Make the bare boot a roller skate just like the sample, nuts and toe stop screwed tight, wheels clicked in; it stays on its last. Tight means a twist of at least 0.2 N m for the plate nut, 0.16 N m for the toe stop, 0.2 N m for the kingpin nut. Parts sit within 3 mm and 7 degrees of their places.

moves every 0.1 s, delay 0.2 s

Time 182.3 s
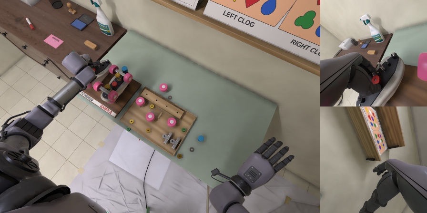C569 R593644258582544536518420557096t515488623i526605624m505606625r484606622l460602603e515648152 L410684374499600500527500404017t515472624i522438625m505441624r489460564l473462557e386627273 E533569

L501499500500517500500i499513495m500511495l500500498
L501500499501516500500r500500497l500500498
L501500499500510499500t502476492i499514495r500499497l500499498
Lm500512494l500499498
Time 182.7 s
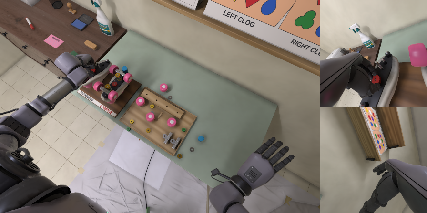C569 R593644258582544536518420557096t515488623i526605624m505606625r484606622l460602603e515648152 L410684374499600500501500400017t515471624i522438625m505441625r489460561l473462555e380622273 E533569

L501500500500500500500t503473490i499516494m500513493r500499498l500499498
Lt503470488i499517493m500515492r500499498l500499498
Lt504468487i499518493m500516492
Lt503476491i499514495m500512494
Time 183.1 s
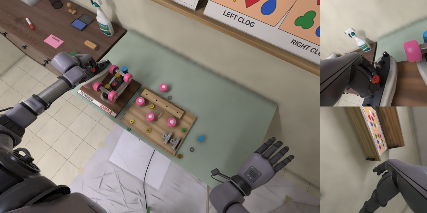C569 R593644258582544536518420557096t515488623i526605624m505606625r484606622l460602603e515648152 L410684374500600500495500400017t515471624i522438625m505441625r488459558l473461552e379621274 E533569

L501499499500498500500t501492498i500504499m500504498r500500501
L501499499500496500500t500501500i500499500m500499500l500501501
hold
Lt500501500i500499500
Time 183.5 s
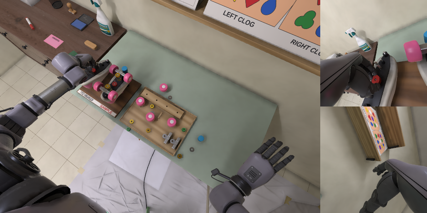C569 R593644258582544536518420557096t515488623i526605624m505606625r484606622l460602603e515648152 L410684374500600500498500400019t515472624i522437625m505440625r488458557l472461551e380621273 E533569

Lm500500499
Lt500503500i500498500m500498500
L500500500t501506500i501494500m500491500r500501502l500500502
Lm500490500r500501505l500501504
Lt500502500r500501506l500501505
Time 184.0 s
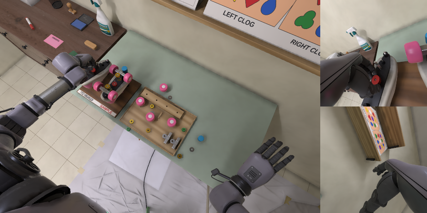C569 R594644258582544536518420557096t515488623i526605624m505606625r484606622l460602603e515648152 L410684374500600500499500400026t515476624i522434625m505436625r488458558l473461553e380622273 E533569

L500499500500499500500t500499500m500498500r500501505l500501505
L500499500499498499500i500496500r500501504
L500498499499496499500i500499500
L500497499500490500500t500499500
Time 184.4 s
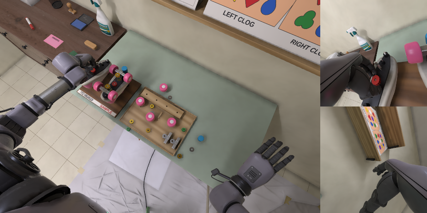C569 R594644258582544536518420557096t515488623i526605624m505606625r484606622l460602603e514648152 L410684374500600500500500400034t515478624i523429625m505429625r489460565l473463559e380621274 E533569

L500498500500484501500
L500500500500480500500
L500501501500477500500
L500502500499475501500
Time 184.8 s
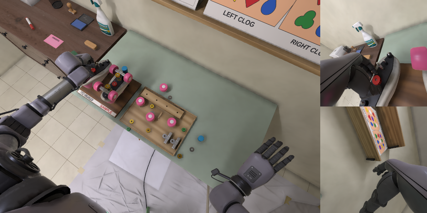C569 R594644258582544536518420557096t515488623i526605624m505606625r484606622l460602603e514648152 L410683373501600500522500402033t515477624i523429625m505429625r489460566l473463559e383625273 E533569

L501502500499475501500
L500502500500475500500
L499502500500476500500
L500502501500476501500
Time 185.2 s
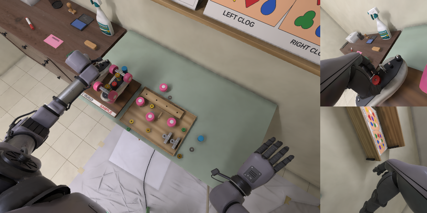C569 R594644258582544536518420557096t515488623i526605624m505606625r484606622l460602603e514648152 L410684373501600500557499418033t515477624i523429625m505429625r489460566l473463559e395633275 E533569

L501501501500480501500
L501501500500489501500
hold
hold
